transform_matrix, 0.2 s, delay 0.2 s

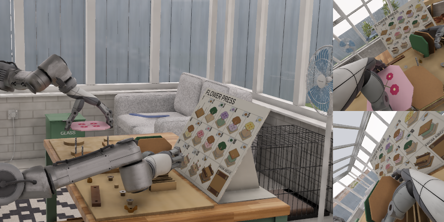R 781 -139 92, 0 100 -5, 100 0 0, 104, tips 6 -32 119, 25 134 120, 6 134 120, -12 135 116. L 637 89 129, 2 -9 -100, -100 -1 -2, 104, tips 7 23 127, 25 -122 128, 6 -121 130, -11 -123 125. Base. Camera 274 -1629 526, 34 92 -19, 94 -34 3
right matrix: 0.000 1.000 0.003 0.781 0.052 -0.003 0.999 -0.139 0.999 0.001 -0.052 0.092; gripper: 0.104; thumb: 0.006 -0.032 0.119; index: 0.025 0.134 0.120; middle: 0.006 0.134 0.120; ring: -0.012 0.135 0.116
left matrix: 0.010 -1.000 0.020 0.637 -0.996 -0.011 -0.085 0.089 0.085 -0.020 -0.996 0.129; gripper: 0.104; thumb: 0.007 0.023 0.127; index: 0.025 -0.122 0.128; middle: 0.006 -0.121 0.130; ring: -0.011 -0.123 0.125
base: 0.000 0.000 0.000

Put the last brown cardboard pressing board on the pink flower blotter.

right matrix: -0.001 1.000 0.004 0.781 0.052 -0.004 0.999 -0.139 0.999 0.001 -0.052 0.092; index: 0.025 0.134 0.119; ring: -0.012 0.135 0.117
left matrix: 0.008 -1.000 0.022 0.643 -0.996 -0.010 -0.086 0.010 0.086 -0.022 -0.996 0.115; thumb: 0.006 0.018 0.129; index: 0.025 -0.119 0.129; middle: 0.006 -0.119 0.130
